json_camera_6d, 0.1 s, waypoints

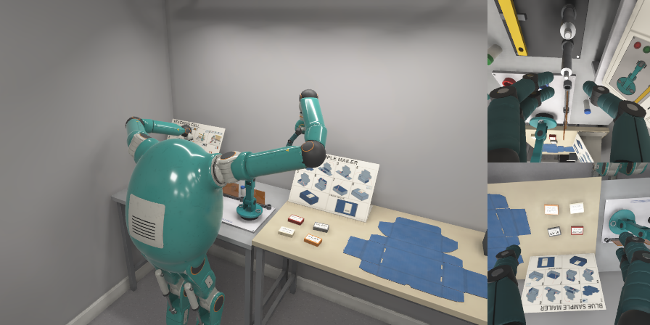R 254 -41 1449, -2 92 40, -87 -21 45, 126, tips 0 -75 146, 12 74 147, -12 74 147. L -273 34 2043, 28 93 23, 49 -35 80, 38, tips 0 28 146, 12 -28 146, -12 -27 147. Base. Camera 985, 1 -92 -40
{"right": {"position": [0.254, -0.041, 1.449], "rotation": [-0.493, 0.339, -0.802, -0.870, -0.211, 0.445], "gripper": 0.126, "thumb": [0.000, -0.075, 0.146], "index": [0.012, 0.074, 0.147], "middle": [-0.012, 0.074, 0.147]}, "left": {"position": [-0.273, 0.034, 2.043], "rotation": [-0.823, 0.112, 0.556, 0.492, -0.346, 0.798], "gripper": 0.038, "thumb": [0.000, 0.028, 0.146], "index": [0.012, -0.028, 0.146], "middle": [-0.012, -0.027, 0.147]}, "base": [0.000, 0.000, 0.000]}

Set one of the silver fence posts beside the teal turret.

{"right": {"position": [0.253, -0.040, 1.449], "rotation": [-0.494, 0.345, -0.798, -0.869, -0.204, 0.450], "gripper": 0.126, "thumb": [0.000, -0.075, 0.146], "index": [0.012, 0.074, 0.147], "middle": [-0.012, 0.074, 0.147]}, "left": {"position": [-0.273, 0.053, 2.049], "rotation": [-0.825, 0.110, 0.555, 0.492, -0.346, 0.799], "gripper": 0.030, "thumb": [0.000, 0.023, 0.146], "index": [0.012, -0.024, 0.146], "middle": [-0.012, -0.022, 0.147]}, "base": [0.000, 0.000, 0.000]}
